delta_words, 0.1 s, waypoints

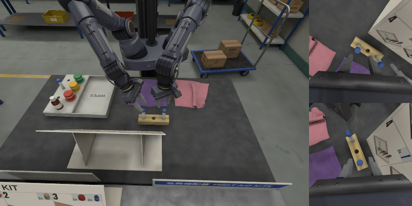R -57 598 471, 47 87 -15, -31 0 -95, 42. L 47 575 468, 0 100 0, -89 0 -45, 41. Base. Camera 747, 1 77 63, 100 -1 0

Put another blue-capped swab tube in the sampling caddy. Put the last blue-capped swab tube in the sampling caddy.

R left 1 tipaway 0 L left 2 tipaway 0 B498502510
